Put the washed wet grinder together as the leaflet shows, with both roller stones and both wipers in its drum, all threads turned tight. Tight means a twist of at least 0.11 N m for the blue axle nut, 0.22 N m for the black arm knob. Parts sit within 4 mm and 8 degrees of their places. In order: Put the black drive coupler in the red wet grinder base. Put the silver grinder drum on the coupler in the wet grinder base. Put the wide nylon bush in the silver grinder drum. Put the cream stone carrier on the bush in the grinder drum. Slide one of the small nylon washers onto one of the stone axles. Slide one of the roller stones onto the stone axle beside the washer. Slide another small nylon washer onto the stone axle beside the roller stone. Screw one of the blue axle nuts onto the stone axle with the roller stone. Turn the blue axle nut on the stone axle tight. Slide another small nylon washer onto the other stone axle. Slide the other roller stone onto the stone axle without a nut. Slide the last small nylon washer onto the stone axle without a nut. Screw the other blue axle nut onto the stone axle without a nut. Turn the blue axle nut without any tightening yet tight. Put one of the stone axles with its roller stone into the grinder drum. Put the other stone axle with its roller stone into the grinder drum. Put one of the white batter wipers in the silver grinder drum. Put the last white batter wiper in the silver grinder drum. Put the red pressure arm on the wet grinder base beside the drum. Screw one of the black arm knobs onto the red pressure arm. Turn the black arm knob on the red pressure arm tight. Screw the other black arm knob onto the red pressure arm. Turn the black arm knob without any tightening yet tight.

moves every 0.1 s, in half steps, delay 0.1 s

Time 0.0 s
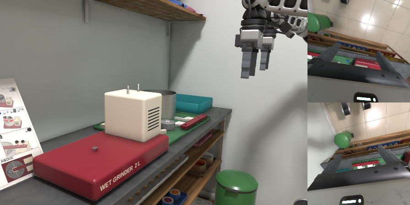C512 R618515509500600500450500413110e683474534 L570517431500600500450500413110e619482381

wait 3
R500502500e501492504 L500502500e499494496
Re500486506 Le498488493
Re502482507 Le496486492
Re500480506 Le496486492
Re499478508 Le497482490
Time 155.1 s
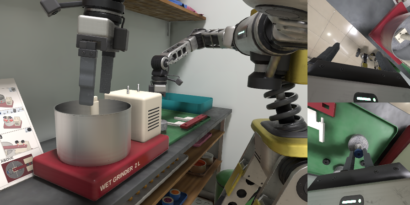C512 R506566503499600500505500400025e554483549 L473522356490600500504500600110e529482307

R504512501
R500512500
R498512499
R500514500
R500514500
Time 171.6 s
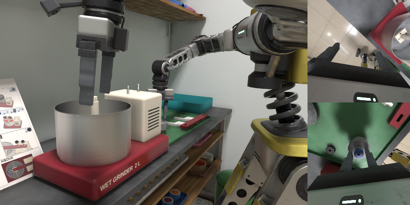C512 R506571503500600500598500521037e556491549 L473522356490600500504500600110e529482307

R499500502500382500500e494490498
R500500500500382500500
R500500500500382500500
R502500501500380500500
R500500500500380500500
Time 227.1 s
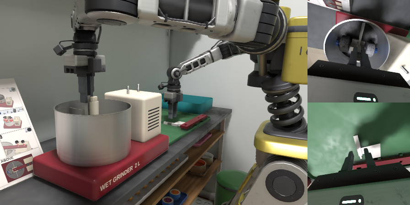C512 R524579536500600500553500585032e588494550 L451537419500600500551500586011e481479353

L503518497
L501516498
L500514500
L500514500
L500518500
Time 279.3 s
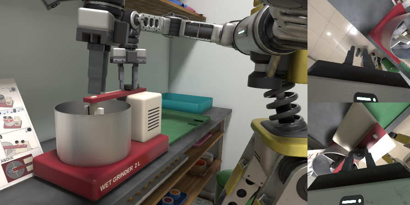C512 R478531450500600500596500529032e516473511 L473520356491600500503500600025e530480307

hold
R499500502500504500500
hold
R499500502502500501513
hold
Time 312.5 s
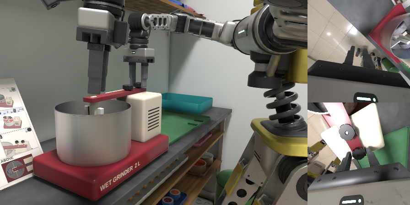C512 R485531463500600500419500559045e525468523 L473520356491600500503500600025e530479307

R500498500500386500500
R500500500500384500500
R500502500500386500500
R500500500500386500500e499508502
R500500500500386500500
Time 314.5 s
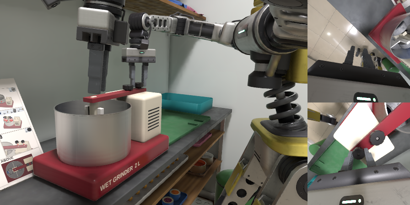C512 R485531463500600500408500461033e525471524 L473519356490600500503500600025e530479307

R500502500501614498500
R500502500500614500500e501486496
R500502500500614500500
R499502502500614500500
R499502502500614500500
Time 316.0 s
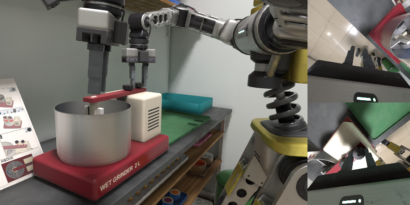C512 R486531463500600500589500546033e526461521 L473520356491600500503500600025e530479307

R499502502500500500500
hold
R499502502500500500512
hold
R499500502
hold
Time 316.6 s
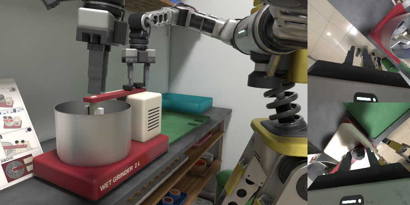C512 R486531463500600500590500544045e526461521 L473520356491600500503500600025e530479307

R500498500500490500500
R500500500500452500500
R500500500500410500500
R500500500500390500500
R500500500500386500500
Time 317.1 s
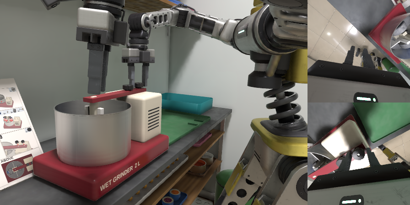C512 R486531463500600500569500572045e526462521 L473520356491600500503500600025e530479307

R500500500500386500500
R500500500500386500500e501508504
R500500500500386500500
R500500500500386500500
R500500500500386500500
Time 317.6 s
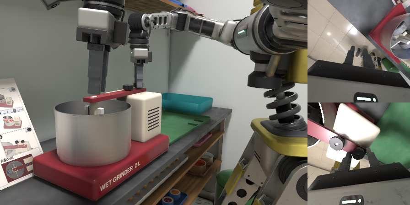C512 R486531463500600500470500595045e525466523 L473520356491600500503500600025e530479307

R500500500500386500500
R500500500500386500500e499508502
R498500499500386500500
R500500500500386500500
R500502500500386500500
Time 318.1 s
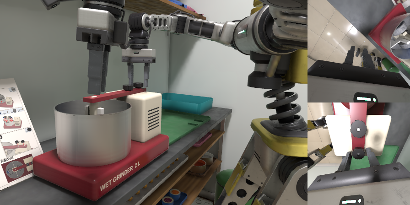C512 R485531463500600500402500519045e525469523 L473520356491600500503500600025e530480307

R500500500500386500500e499508502
R500500500500386500500
R500500500500386500500
R500500500501386498500
R500500500501386498500e497504497
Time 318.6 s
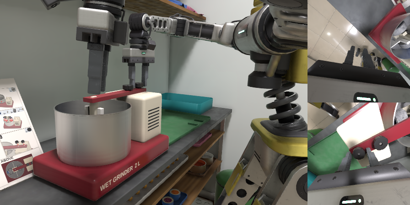C512 R485531463500600500436500423045e524472524 L473520356490600500503500600025e530479307

R501502498500394500460
R500500500499434502460
R499500502500476500468
hold
R499500502500508500500
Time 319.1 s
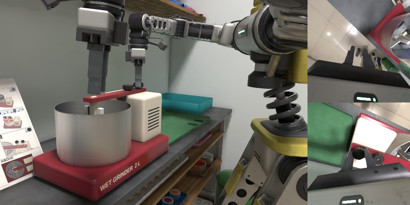C512 R485531463500600500503500400032e524474524 L473520356491600500503500600025e530479307

R499500502500548500500
R499500502500590500500
R499502502500612500500e501490498
R499502502500616500500
R499502502500616500500
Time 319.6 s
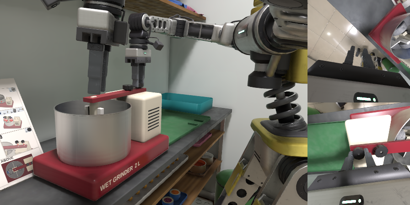C512 R485531463500600500450500413032e524473524 L473520356490600500503500600025e530479307

R499502502500616500500e503486499
R499502502500614500500
R499502502500614500500
R500502500500614500500
R500502500500614500500
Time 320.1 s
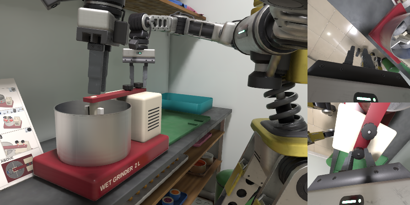C512 R486531463500600500400500503032e525470523 L473520356490600500503500600025e530480307

R499502502500614500500e501486496
R499502502500614500500
R497502501500614500500
R497502501500616500500
R497502501500616500500e501486496
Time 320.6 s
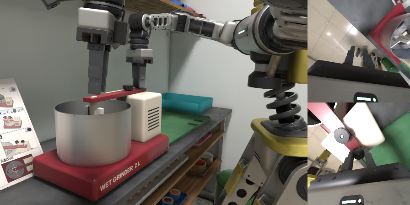C512 R486531463500600500454500589032e525467523 L473520356490600500503500600025e530480307

R497502501500614500500
R497502501500614500500
R497502501500614500500
R499502502500614500500e504480495
R499502504500606500500
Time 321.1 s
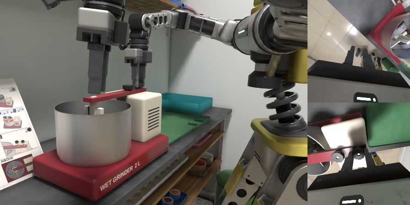C512 R486531463500600500556500583032e525464522 L473520356490600500503500600025e530479307

R499500504500568500500
hold
R499500504500504500500
hold
R500500500
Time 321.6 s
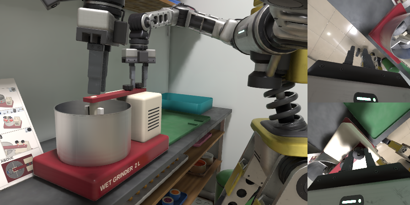C512 R486531463500600500590500544032e526461521 L473520356491600500503500600025e530479307

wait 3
R499500502500500500513
R499500504500492500500
R499500502500452500500
R500500500500408500500
R500500500500390500500
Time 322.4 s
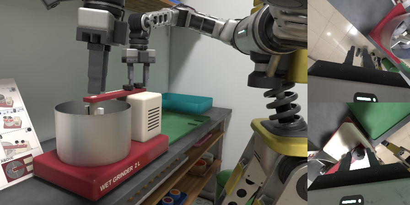C512 R485531463500600500582500557045e526462521 L473520356490600500503500600025e530479307

R500500500500386500500
R500500500500386500500e499510504
R500500500500386500500
R500500500500386500500
R500500500500386500500
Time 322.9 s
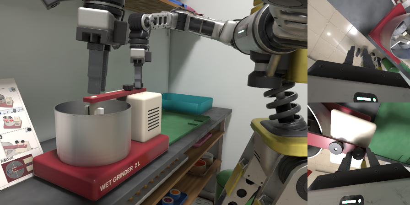C512 R485531463500600500491500600045e525466522 L473520356490600500503500600025e530479307

R500500500500386500500
R500500500500386500500e499508502
R500500500500386500500
R500500500500386500500
R500500500500386500500
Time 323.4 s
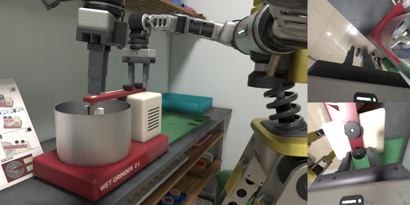C512 R485531463500600500408500540045e525469523 L473520356491600500503500600025e530479307

R500500500500386500500
R500500500500386500500e500502500
R500502500500386500500
R500500500500386500500
R500500500501386498500
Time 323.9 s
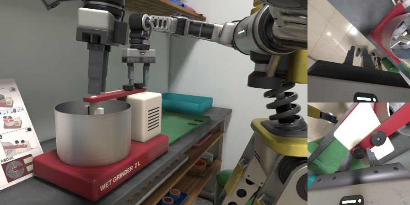C512 R485531463500600500421500438045e525471524 L473520356491600500503500600025e530480307

R500500500500386500500
R500500500500394500460
R500500500500434500460
R499500502502476501466
hold
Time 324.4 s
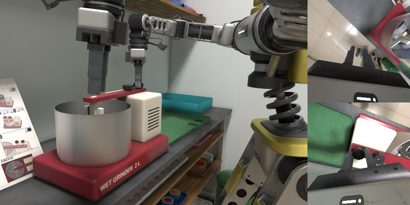C512 R486531463500600499501499400034e524475524 L473520356490600500503500600025e530480307

R499500502502508501500
R499500502502548501500e501488498
R499500502502590501500
R499500502500608500500
R499500502501612498500
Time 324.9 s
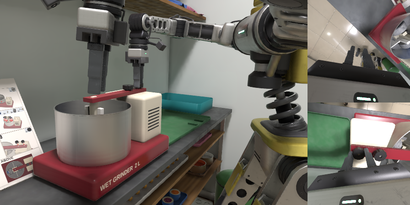C512 R486531463500600499470499405034e524473524 L473520356490600500503500600025e530479307

R499500502501614498500e501488498
R499500502501614498500
R499500502501612498500
R499500502501614498500
R499500502501614498500e501486496
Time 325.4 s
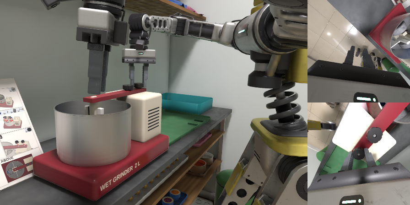C512 R486531463500600499402500478034e525471524 L473520356490600500503500600025e530479307

R499500502501614498500
R499500502501614498500
R499500502501612498500
R499500502501612498500e501486496
R499500502501614498500
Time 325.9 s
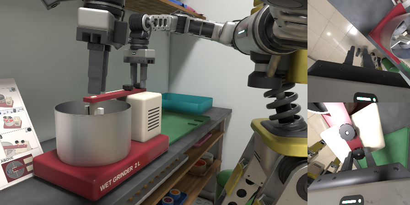C512 R486531463499600500433500574034e525468523 L473520356490600500503500600025e530480307

R499500502498614499500
R499500502498614499500
R499500502498614499500e502482494
R499500502498606499500
R499500502498566499500
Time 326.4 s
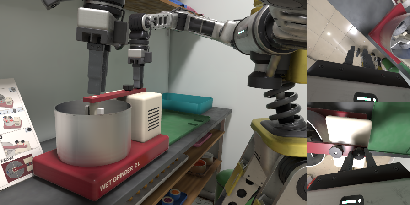C512 R486531463500600500531500595034e525465522 L473520356490600500503500600025e530480307

R499500502498524499500
hold
hold
R499500502500526500500
R499500502500550500500
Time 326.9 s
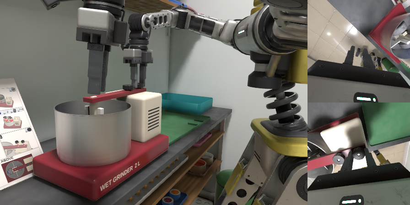C512 R486531463500600500557500582034e525463522 L473520356491600500503500600025e530480307

R499500502500558500500
R499500502500558500500
R499500502500556500500
R499500502500554500500
R499500502500552500500
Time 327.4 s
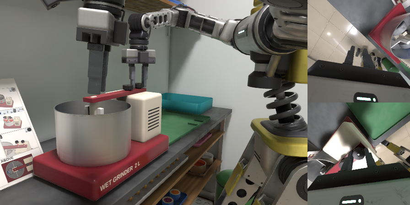C512 R486531463500600500589500545034e526462521 L473520356491600500503500600025e530480307

R500500500500552500500
R501500498500552500500
R501500498500552500500e502486494
R501500498500552500500
R501500498500550500500
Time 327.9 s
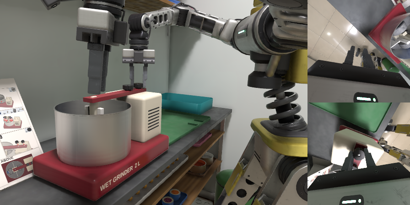C512 R486531463500600500600500500032e526460520 L473520356491600500503500600025e530479307

R498500499500534500500
hold
hold
R498500499500508500510
hold
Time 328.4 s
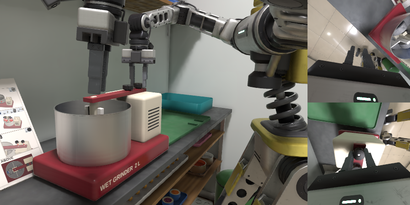C512 R486531463500600500598500480032e526459520 L473520356490600500503500600025e530480307

hold
hold
R502498501
R502482501
R503462503
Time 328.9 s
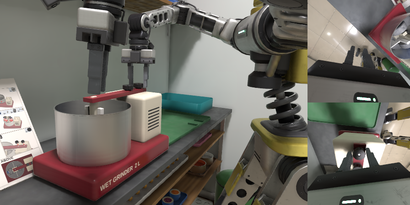C512 R485531463500600500597500477042e526459520 L473520356491600500503500600025e530480307

R516456516
R532460535
R552468556
R567476570
R567482570
